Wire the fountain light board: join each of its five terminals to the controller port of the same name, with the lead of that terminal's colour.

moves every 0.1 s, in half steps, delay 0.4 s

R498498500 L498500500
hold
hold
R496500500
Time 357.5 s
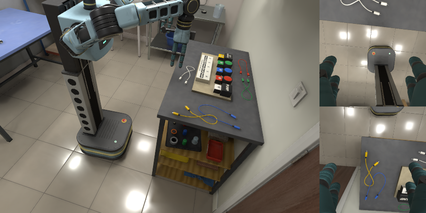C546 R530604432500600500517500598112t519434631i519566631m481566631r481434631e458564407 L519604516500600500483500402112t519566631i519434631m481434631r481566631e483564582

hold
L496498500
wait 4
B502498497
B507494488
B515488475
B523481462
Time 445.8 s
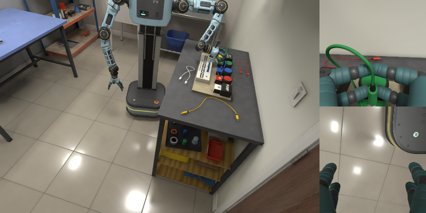C546 R418791585500600500600500496112t519434631i519566631m481566631r481434631e404662600 L642663549596518480479500402000t519504607i519495607m481489607r481511607e620600606

L498508502
hold
hold
hold
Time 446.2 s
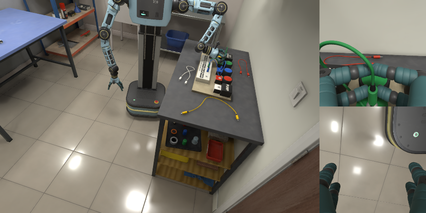C546 R418791585500600500600500496112t519434631i519566631m481566631r481434631e404662600 L642665549596518480479500402000t519504607i519495607m481489607r481511607e620602606

L500508502
L500514502
L500518502
L498520502
L500522502
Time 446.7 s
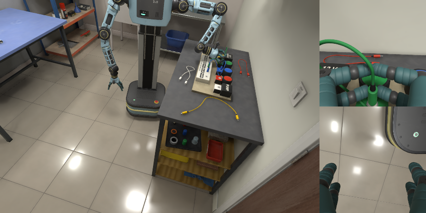C546 R418791585500600500600500496112t519434631i519566631m481566631r481434631e404662600 L642666549596518480479500402000t519504607i519495607m481489607r481511607e620603606

L500524502
hold
hold
hold
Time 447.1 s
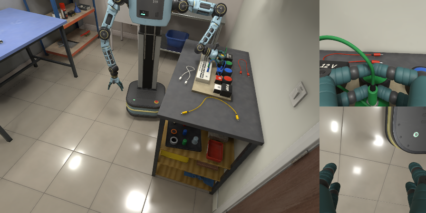C546 R418791585500600500600500496112t519434631i519566631m481566631r481434631e404662600 L642668549596518480479500402000t519504607i519495607m481489607r481511607e620605605

L500508500i500515486r500483486
L500500502t500496495i500509491m500512491r500488491
L500498502500500498500t500506500i500496499m500501498r500499498
L498498502t500512502i500487502m500493502r500507502
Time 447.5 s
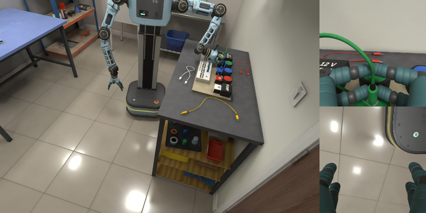C546 R418791585500600500600500496112t519434631i519566631m481566631r481434631e405662600 L642669549596518480479499402000t519504607i519495607m481489607r481511607e620606605

L488498505t500512503i500486503m500491502r500508502
L476496508t500510502m500491502r500509502
L457492511i500494501m500495501r500505501
L443488514500500500500m500499500r500502500
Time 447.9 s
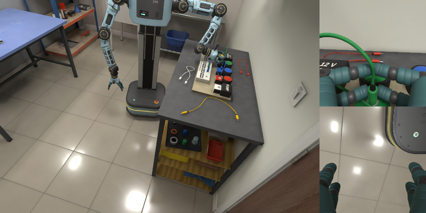C546 R418791585500600500600500496112t519434631i519566631m481566631r481434631e404662600 L642668549596518480479500402000t519507606i519494606m481488607r481512607e620605605

L431484515500500506500
L429478517501500512500m500501500r500499500
L433466519504496524500
L443450520506494534500
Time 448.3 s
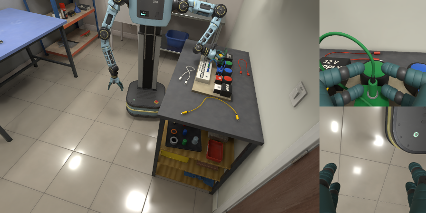C546 R418791585500600500600500495112t519434631i519566631m481566631r481434631e404662600 L637668550596518479479500402022t519519609i519481609m481479609r481520609e620606605

L461430515509490541500
L479414512509484545500e495396542
L497392520506470554500e485386571
L509380535504458558500
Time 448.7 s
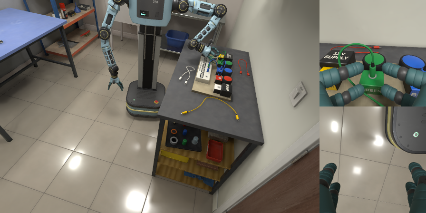C546 R418791585500600500600500496112t519434631i519566631m481566631r481434631e404662600 L626664553595526480480499402023t519519609i519481609m481480609r481520609e619606605

L509406535501464546500
L504446524
hold
hold
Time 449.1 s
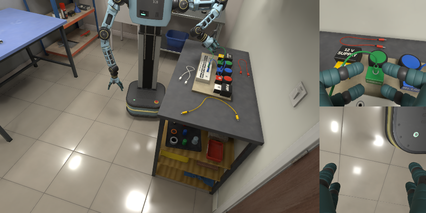C546 R418791585500600500600500495112t519434631i519566631m481566631r481434631e404662600 L623650555586551492491500400023t519519609i519480609m481480609r481520609e619590611

L500498500
hold
L508498499498498502500
L528498492492494503500
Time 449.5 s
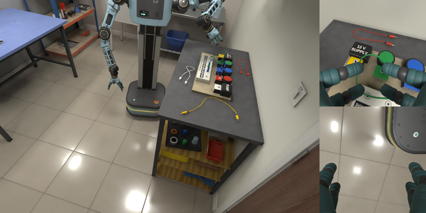C546 R418791585500600500600500496112t519434631i519566631m481566631r481434631e405662600 L623641559577564502503499400023t519519609i519480609m481480609r481520609e616580621

L559500482483484509500
L596502475471472518500
L626500471462462527500
L644498468456456533500
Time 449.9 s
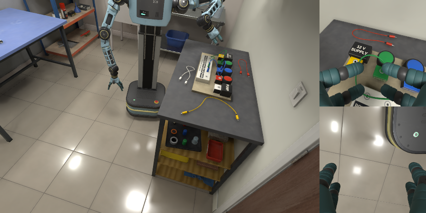C546 R418791585500600500600500496112t519434631i519566631m481566631r481434631e405662600 L624641559576564503504499400023t519519609i519480609m481480609r481520609e616580621

L648502466456454537500e508528503
L642510466459452539500
L630528469461452539500
L614550472465450541500
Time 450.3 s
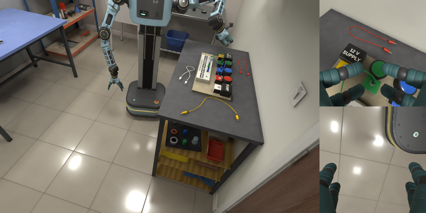C546 R418791585500600500600500496112t519434631i519566631m481566631r481434631e405662600 L640642554568573504521485403023t519519609i519480609m481480609r481520609e615579624

L593576477469448542500
L571598483471446544500
L551612488475444544500
L538614493479446544500
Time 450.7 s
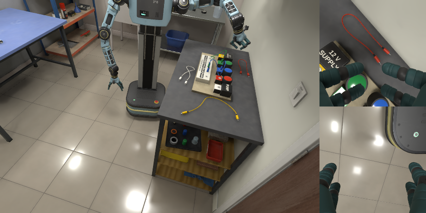C546 R418791585500600500600500495112t519434631i519566631m481566631r481434631e404662600 L663645549549587502552473419023t519519609i519480609m481480609r481520609e617585622

L526606496485452537500
L520594497490464527500
L514576499495476516500
L508558499
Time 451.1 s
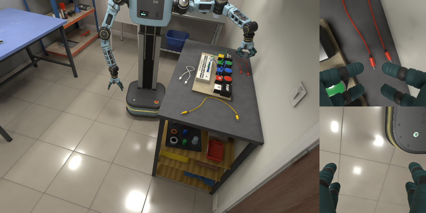C546 R418791585500600500600500496112t519434631i519566631m481566631r481434631e404662600 L675662546524597500580480443023t519519609i519480609m481480609r481520609e620596611

L504538502498494502500
hold
L500506502
L498500502500500500500
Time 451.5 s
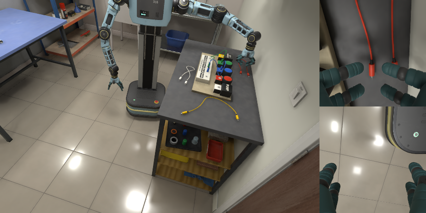C546 R418791585500600500600500496112t519434631i519566631m481566631r481434631e404662600 L678677545508600497592491461023t519519609i519480609m481480609r481520609e618607599

hold
hold
hold
L498514500
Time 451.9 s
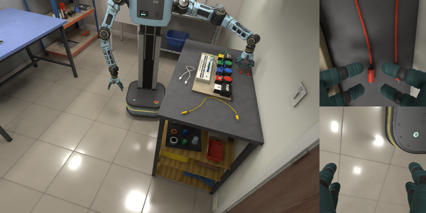C546 R418791585500600500600500496112t519434631i519566631m481566631r481434631e404662600 L679681545508600497592491463023t519519609i519480609m481480609r481520609e617611596

L500530498500500498500
L500542498
L500544498
L498540500
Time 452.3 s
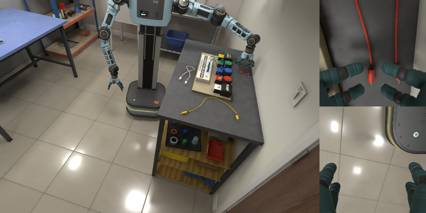C546 R418791585500600500600500496112t519434631i519566631m481566631r481434631e404662600 L678681545508600497592492463023t519519609i519480609m481480609r481520609e617611595

L496534502
L496526502
L498520502
L498512502
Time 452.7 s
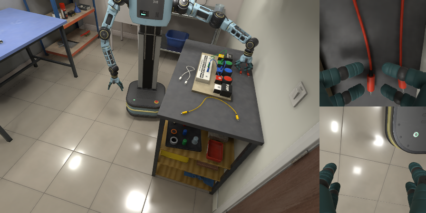C546 R418791585500600500600500496112t519434631i519566631m481566631r481434631e404662600 L679688544508600497592491463023t519519609i519480609m481480609r481520609e616614592

hold
hold
Li500498503m500498503
Li500497503m500497503
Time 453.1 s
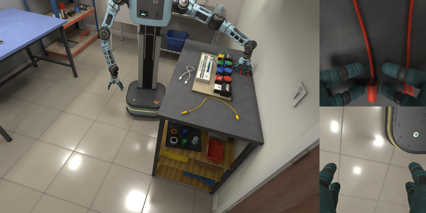C546 R418791585500600500600500496112t519434631i519566631m481566631r481434631e404662600 L678692544508600497592491463022t519519609i519481608m481481608r481520609e614617589

hold
Lt500495500i500503502m500503502r500495500
hold
Lt500495500r500495500
Lt500495500i500503502m500503502r500495500
Lt500495500i500503502m500503502r500495500
Lt500495500i500503502m500503502r500498500
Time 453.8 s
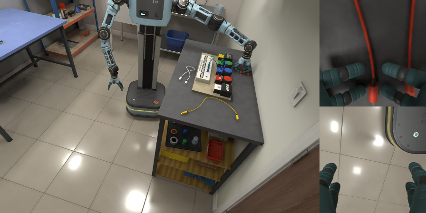C546 R418791585500600500600500496112t519434631i519566631m481566631r481434631e404662600 L678692544508600497592491463020t519519609i519482607m481482607r481519609e614618588

Lt500495500i500503502m500498502r500501500
Lt500495500i500504501
Lt500495500i500504501
Lt500495500i500504501
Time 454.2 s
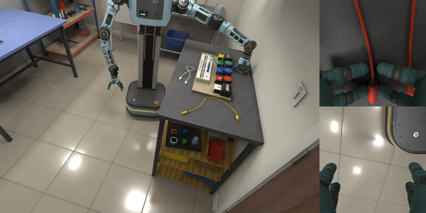C546 R418791585500600500600500496112t519434631i519566631m481566631r481434631e404662600 L678693544508600497592491463009t519512609i519487608m481487607r481513609e614618588

Lt500500499i500500501m500499501r500499499
Lt500495496i500508495m500508496r500491494
Lt500490491i500515488m500515490r500483488
Lt500487488i500518483m500518485r500480483
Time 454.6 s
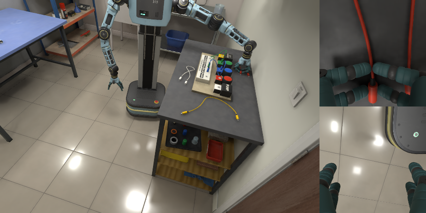C546 R418791585500600500600500496112t519434631i519566631m481566631r481434631e404662600 L678693544508600497592491463000t519507609i519490608m481487608r481515609e614618588

L500500502i500518484m500517486r500482484
L500490502t500489491i500516486
L498478502
L498462502t500490492
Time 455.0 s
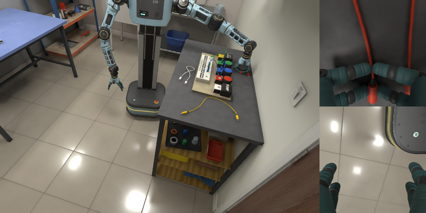C546 R418791585500600500600500496112t519434631i519566631m481566631r481434631e404662600 L678693544508600497592491463000t519506608i519491608m481488607r481512608e614618588

L494438502r500482485
L486410505
L478386506500504500500
L472370508504514500500
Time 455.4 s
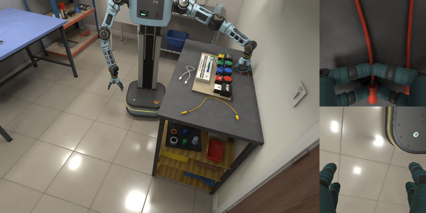C546 R418791585500600500600500496112t519434631i519566631m481566631r481434631e404662600 L679692544508600497592491463000t519504607i519494606m481489606r481512607e614617589

L466362506510528499500
L462362507518546499500
L450370507524558494500
L434384509528566492500
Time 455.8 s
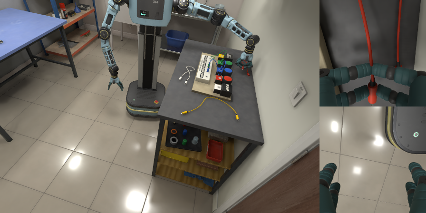C546 R418791585500600500600500496112t519434631i519566631m481566631r481434631e404662600 L677679544509600497592491462000t519504607i519494606m481489606r481511608e618609598

L416400510525566490500
L401420511523560488500e501472546
L403440511519548491500
L418460510514534493500
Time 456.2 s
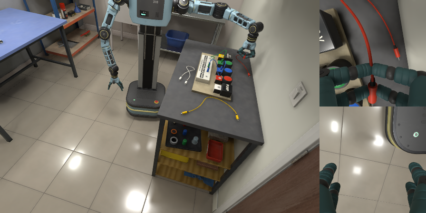C546 R418791585500600500600500496112t519434631i519566631m481566631r481434631e404662600 L672657545510599503582493443000t519504607i519494606m481489606r481511608e619601604

L446476508508520497500
L470490504
L486496503
hold
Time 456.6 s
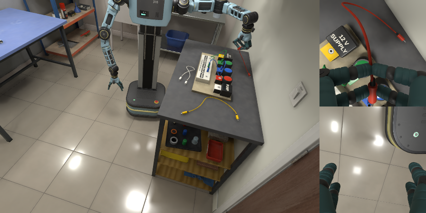C546 R418791585500600500600500496112t519434631i519566631m481566631r481434631e404662600 L657643546520597511557498418000t519504607i519494606m481489606r481511608e620596612

hold
hold
hold
hold
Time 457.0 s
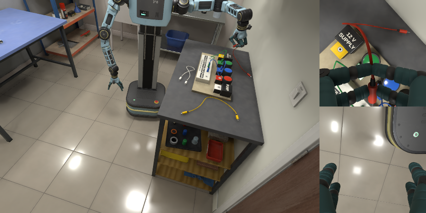C546 R418791585500600500600500496112t519434631i519566631m481566631r481434631e404662600 L651640547523597513550500413000t519504607i519494606m481489606r481511608e620594614

hold
hold
L496498502 B500497500
B499487500
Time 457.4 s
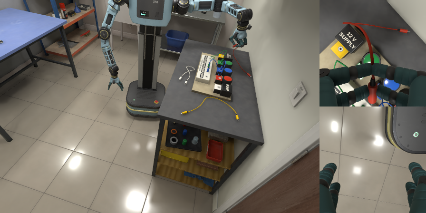C546 R418791585500600500600500496112t519434631i519566631m481566631r481434631e404662600 L651640547522597513550500413000t519504607i519494606m481489606r481511608e620594614

B497472500
L490492505 B495458501
B494447501
B493441500
B493439500
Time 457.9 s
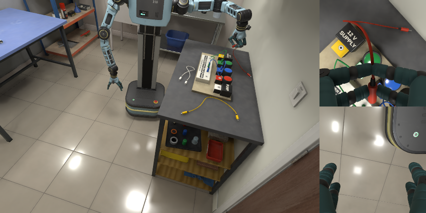C546 R415790585499600500600501496112t519434631i519566631m481566631r481434631e402662600 L648641547522597513550501413000t519504607i519494606m481489606r481511608e618594614

B493441501
B494446501
B495456500
B496468500
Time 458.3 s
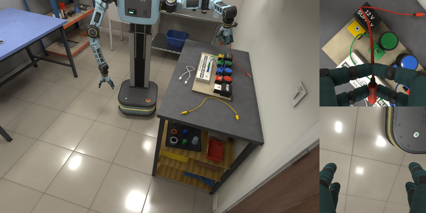C546 R392791589500600500600500496112t519434631i519566631m481566631r481434631e382662603 L624640551523597513550500413000t519504607i519494606m481489606r481511608e597594618

B498483500
hold
hold
hold
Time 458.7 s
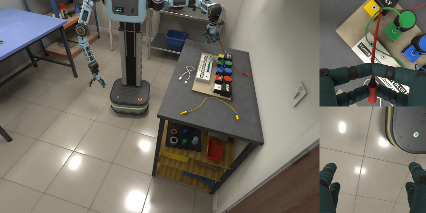C546 R371791592500600500600500496112t519434631i519566631m481566631r481434631e359662607 L603639555523597513550500413000t519504607i519494606m481489606r481511608e574594621

hold
hold
hold
hold
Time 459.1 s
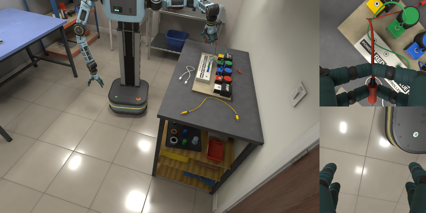C546 R369791593500600500600500496112t519434631i519566631m481566631r481434631e355662607 L602641555522597513550500413000t519504607i519494606m481489606r481511608e570594622

hold
hold
hold
hold
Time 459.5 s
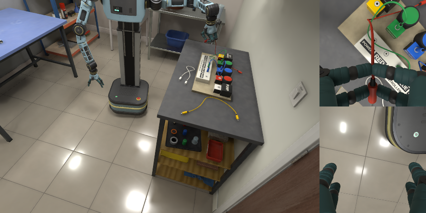C546 R369791593500600500600500496112t519434631i519566631m481566631r481434631e355662607 L601640555522597513550500413000t519504607i519494606m481489606r481511608e570594622

L500498500503502492500
L502500496507506481500
L505504492514514465500
L505506488519522451500
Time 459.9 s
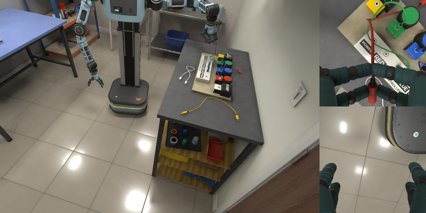C546 R369791593500600500600500496112t519434631i519566631m481566631r481434631e355662607 L601640555522597513550500413000t519504607i519494606m481489606r481511608e570594622

L507510485520528440500
L507512485520530436500
L509518487517534435500
L509522487514536437500
